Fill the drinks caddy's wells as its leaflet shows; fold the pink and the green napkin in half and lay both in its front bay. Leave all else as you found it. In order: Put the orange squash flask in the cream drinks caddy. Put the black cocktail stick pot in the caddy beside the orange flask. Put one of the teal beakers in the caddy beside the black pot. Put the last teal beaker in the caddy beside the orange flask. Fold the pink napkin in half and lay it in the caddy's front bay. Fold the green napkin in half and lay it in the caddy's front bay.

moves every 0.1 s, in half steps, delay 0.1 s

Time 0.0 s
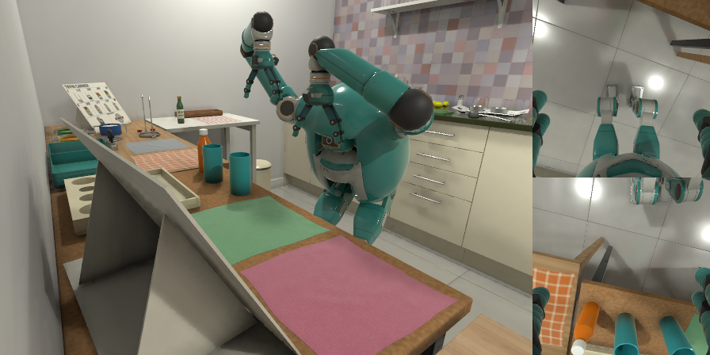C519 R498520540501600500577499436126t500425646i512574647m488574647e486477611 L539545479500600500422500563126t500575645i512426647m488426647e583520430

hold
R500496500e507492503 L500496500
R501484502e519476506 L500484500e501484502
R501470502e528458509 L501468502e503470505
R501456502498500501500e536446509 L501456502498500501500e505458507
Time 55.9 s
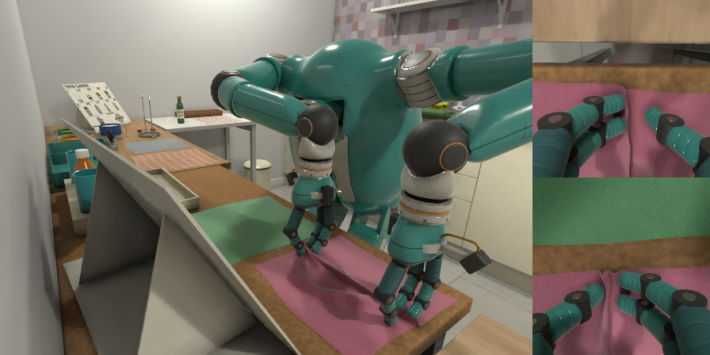C519 R525581386500600500585500553011t500475646i512506646m488502647e480511445 L553581342500600500415500447016t500530646i512496646m488498647e620495358

Rt500506500i500496501 Lt500491498i500504498m500505498
Ri500496500 L502506503t500483495i500508495m500510495
Rt500508499 Lt500477493i500512493m500514493
Rt500509499 Li500511494m500511494
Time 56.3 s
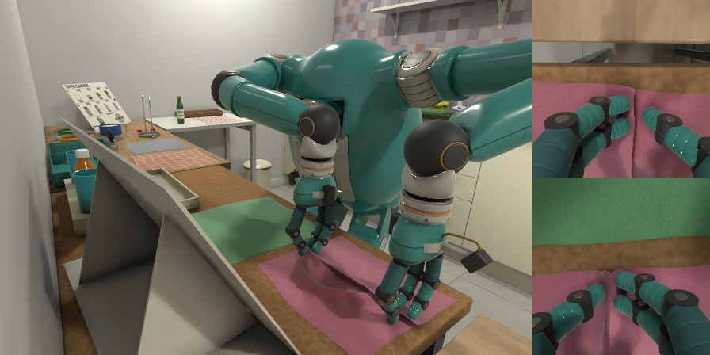C519 R526581386500600500585500553007t500477647i512502647m488500647e480511445 L553581342500600500415500447005t500525645i512501645m488503645e620494358

Lt500487496i500510496
Rt500509499
Rt500510498 L502502499
Rt500510498 Lt500487495i500509495
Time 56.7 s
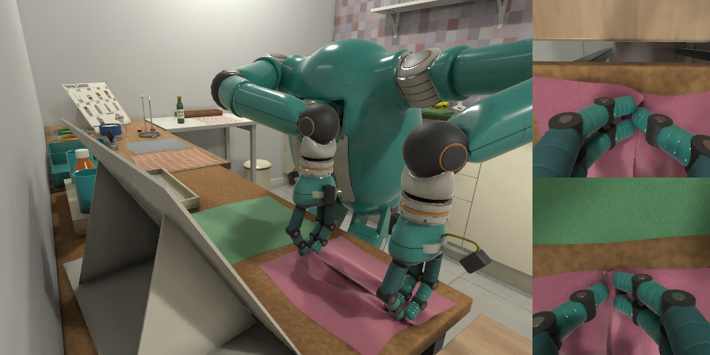C519 R525581386500600500585500552004t500479647i512500647m488500647e480511445 L553581343501600500415501447000t500518643i512505644m488506644e620494358

Rt500510498
Rt500509498
hold
Rt500509498
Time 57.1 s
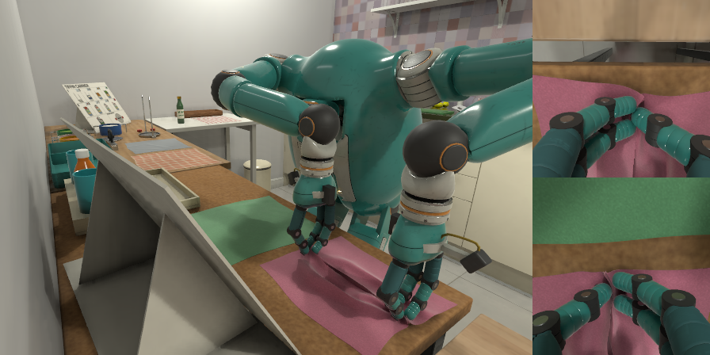C519 R525581386500600500585500552000t500483647i512500647m488500647e480511445 L553581343501600500415501447000t500518643i512505644m488506644e620494358

hold
L502502499
Rt500509498
L502500499
Rt500510498
R508508504
Rt500510498
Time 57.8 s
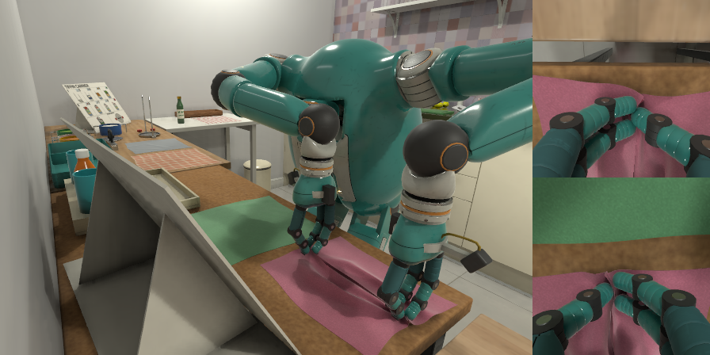C519 R525580386500600500585500552000t500485648i512501647m488501647e480511445 L554581343501600500415501447000t500518643i512505644m488506644e620494358

R508508504t500511498
hold
Rt500508497i500498499m500498499
Rt500515493i500492496m500492496
Rt500522489i500487493m500487493
Rt500526486i500484491m500484491
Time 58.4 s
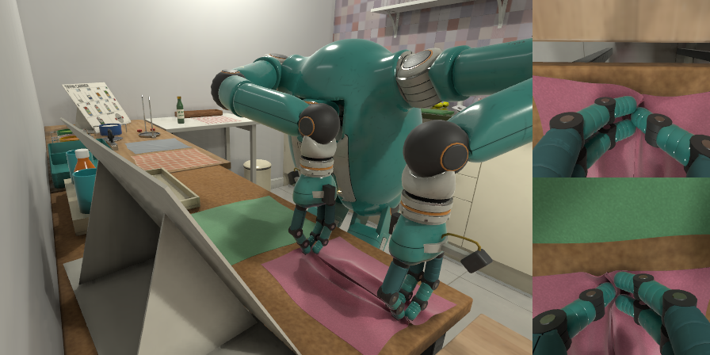C519 R526580386500600500585500553000t500487648i512501647m488501647e480511445 L554581343501600501415501447000t500518643i512505644m488506644e620494358

hold
R505506504t500525487
hold
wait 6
R504488502 L500484500
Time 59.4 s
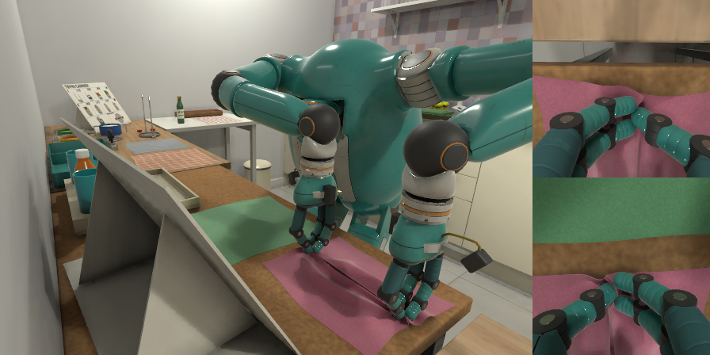C519 R526581386501600500585500553000t500487647i512501646m488500646e480511445 L554581343501600500415501447000t500518643i512505644m488506644e620494358

R506472501 L500466500
R502460499 L500458500500500503500
R500462500 L500462503
R499476498 L500478503
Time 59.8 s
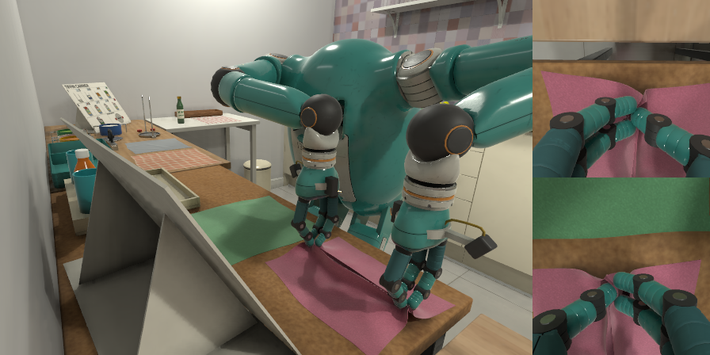C519 R527575386501600501585499553000t500488647i512501646m488500646e480508445 L554575343500600500415500447000t500517643i512505643m488506644e621492359

L498494501500498500500
R500500500
hold
L500500500
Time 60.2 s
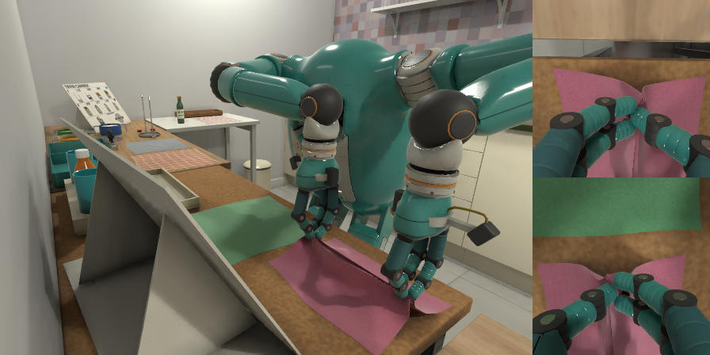C519 R527572386501600501585499553000t500488647i512501647m488500646e480506445 L553572343500600500415500447000t500517643i512505643m488506644e622491360

hold
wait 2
R497476502 L497476502500502500500
R495446503 L493446505
R491418504 L489418508
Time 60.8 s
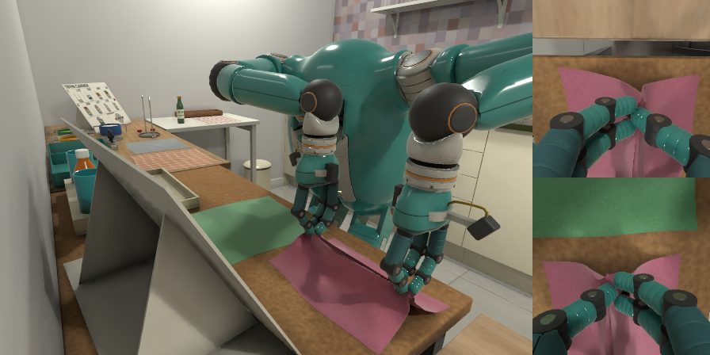C519 R526569386501600501585499553000t500488647i512501646m488500646e479505445 L553569343499600500415500447000t500517643i512505643m488506644e622490360

R486402507 L485402513
R475398513500502500500 L473398521502502499500
R463406523 L457408530
R439432538500500503500 L438434543500502500500e449496482
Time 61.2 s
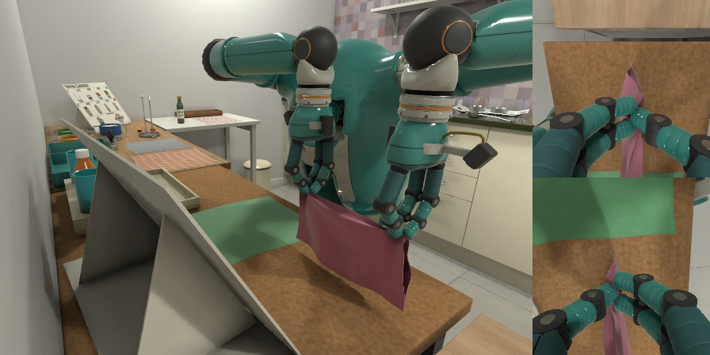C519 R522548389501600500585499552000t500488647i512501647m488500646e475494447 L548548347499600500415500448000t500517643i512505643m488506644e622486361

R418462550 L421460555498500501500
R409486558500500503500 L410484560498500501500
R412498556498500504500 L413498558498500501500
R445500536 L447500537
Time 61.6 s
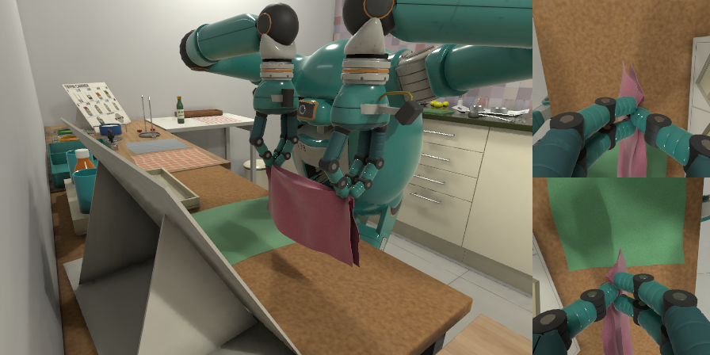C519 R502541401498600498585502552000t500488647i512501647m488500646e456489461 L528540360499600499414498448000t500517643i512505643m488506644e603488355

L482500513
Rt500524488
hold
hold
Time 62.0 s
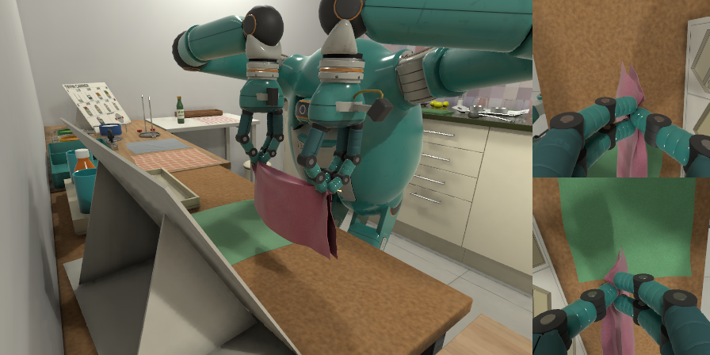C519 R500540402498600498585503552000t500488647i512501647m488500646e454489462 L526540361498600499415498448000t500517643i512505643m488506644e601488354

hold
R500500500
hold
hold
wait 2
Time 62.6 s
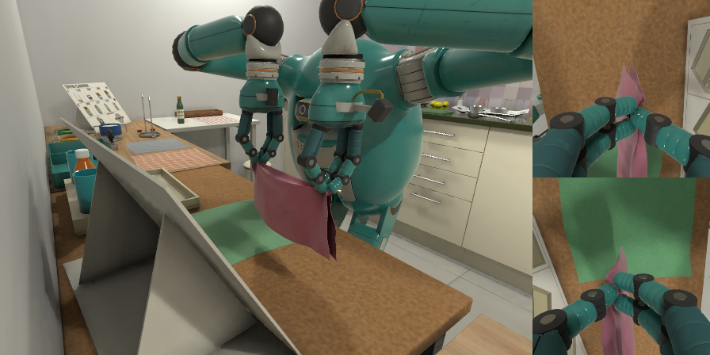C519 R500541402498600499585503552000t500488647i512501647m488500646e454489462 L526540361498600499415498448000t500517643i512505643m488506644e601488354

hold
hold
hold
hold
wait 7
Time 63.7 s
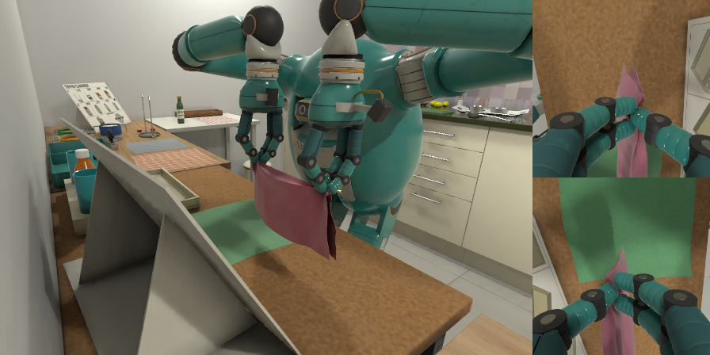C519 R500541402498600499585503552000t500488647i512501647m488500646e454489462 L526540361498600499415498448000t500517643i512505643m488506644e601488354

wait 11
B500499499
B500495492
L498500501 B499488479
B499480465
B498473455
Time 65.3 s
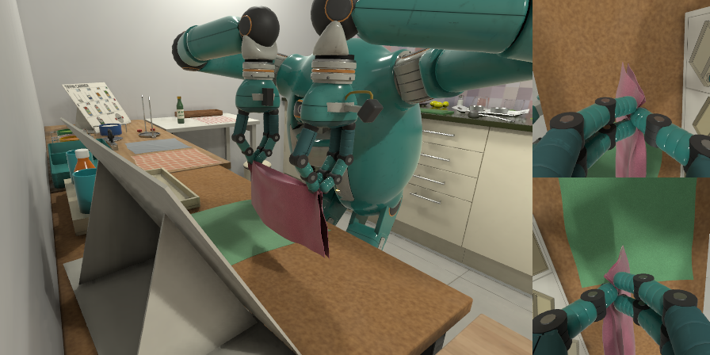C519 R496541405497600499587503550000t500488647i512501647m488500646e452489467 L521541364498600499413498451000t500517643i512505643m488506644e595488355

B498471451
B498473454
B499478462
B499485475
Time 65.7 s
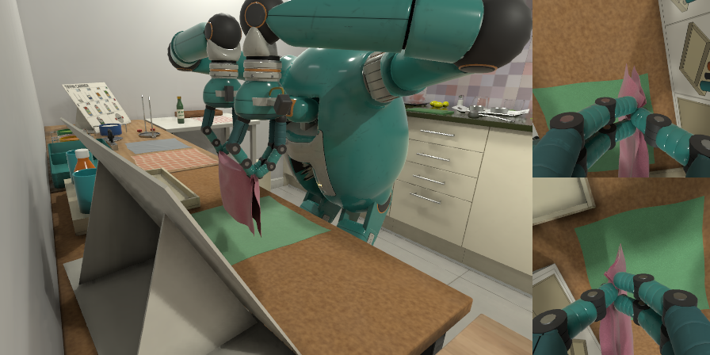C519 R477541426498600499593503537000t500488647i512501647m488500646e443489492 L496540381498600499407498463000t500517643i512505643m488506644e569488361

B500494489
hold
hold
hold
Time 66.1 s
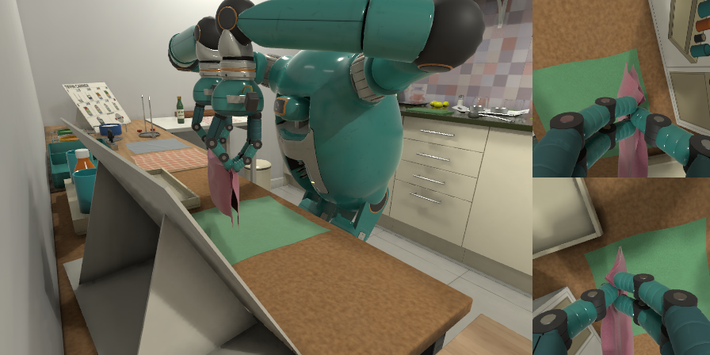C519 R472540433498600499594503533000t500488647i512501647m488500646e440489501 L489540387498600499405498468000t500517643i512505643m488506643e560488364

hold
hold
hold
hold
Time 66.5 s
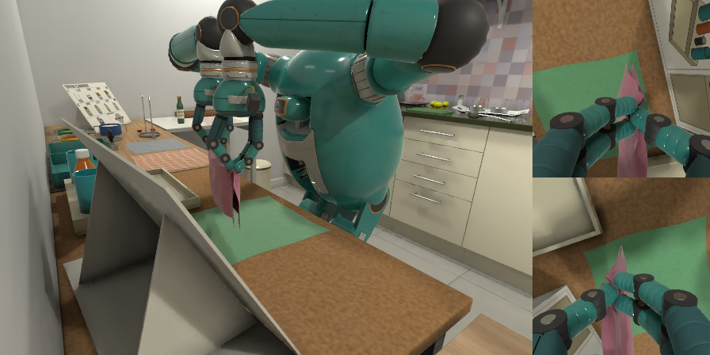C519 R472541432497600499594503533000t500488647i512501647m488500646e441489500 L489540387498600499405498467000t500517643i512505643m488506643e561488364

hold
hold
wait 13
R481500511 L481500511
R456500524 L457500522
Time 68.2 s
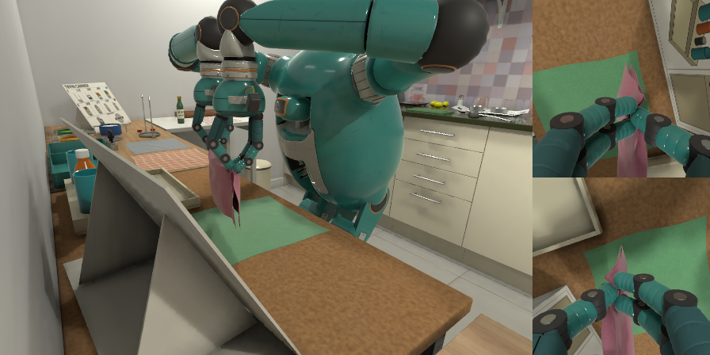C519 R472541432497600499594503533000t500488647i512501647m488500646e441489500 L489540387498600499405498468000t500517643i512505643m488506643e561488364

R427500536500496500500 L436500537500496500500
R409500544498492501500 L423500551498490501500
R399500548498490504500 L418498557498490504500
R399500551499490506500 L417498555496490505500
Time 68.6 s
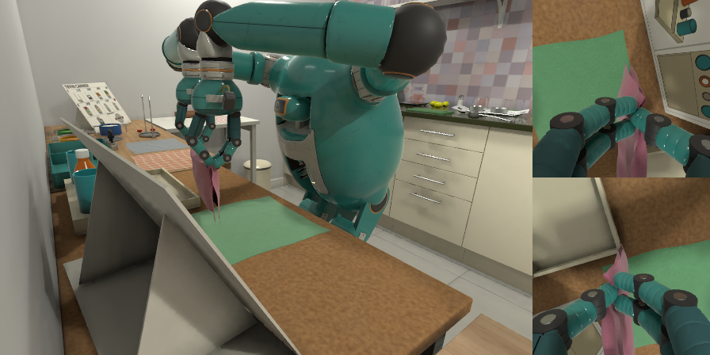C519 R458541439497600498593503536000t500488647i512501647m488500646e435489511 L477541394498600499407497464000t500517643i512505643m488506643e546491366

R401500550499490506500 L417500555496488505500
R401502550498490504500 L418502557498488504500
R399502548498490504500 L416500558499490506500
R399500548499490506500 L416500558499490506500
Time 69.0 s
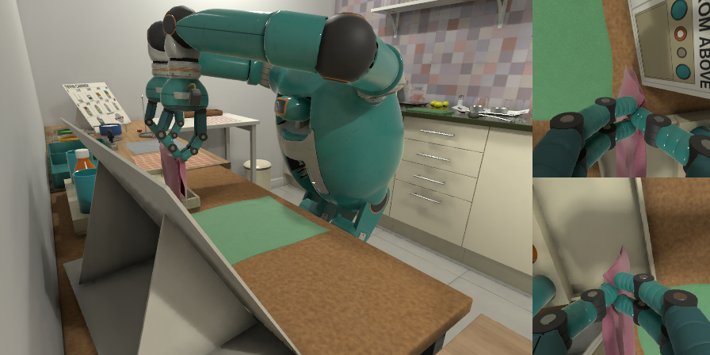C519 R433541451494600496590507544000t500488647i512501647m488500646e429491529 L456541408495600496410494456000t500517643i512505643m488506643e522493377

R401498550499490506500 L418502557497490507500
R401500550497488507500 L417502555497490507500
R401500550497488507500 L416500558497490507500
R401502547497490507500 L418504557496490505500
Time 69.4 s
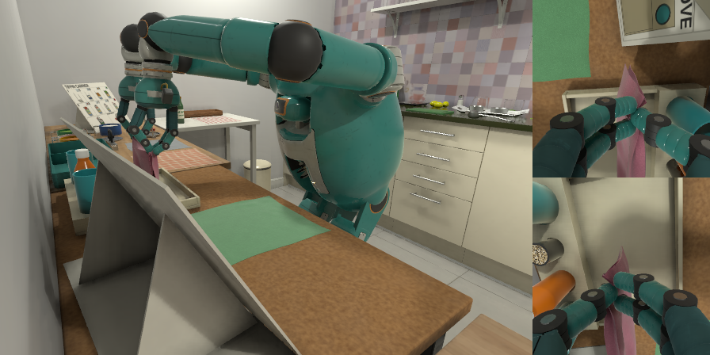C519 R411541461491599494585511551000t500488647i512501647m488500646e427491540 L437541420491599494414489449000t500517643i512505643m488506643e506493391

R408512540497492507500 L424516548497490507500
R421528530497492507500 L433530537496492508500
R446546513496494508500 L451544517496494508500
R470556499496498508500 L471556503496498508500
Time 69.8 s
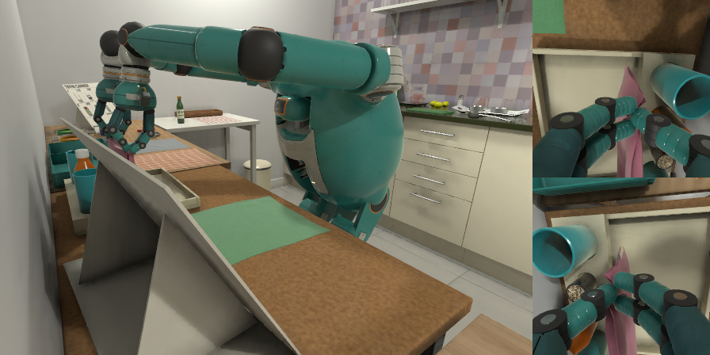C519 R394544468488599492582515556000t500488647i512501647m488500646e427493544 L423544429488599491418485445000t500517643i512505643m488507643e497494403

R492558499 L491560497497500507500t500488495
R507552503 L507554503
R518544512502500499500 L520542511502500499500
R528536519504500495500 L528534519504500495500
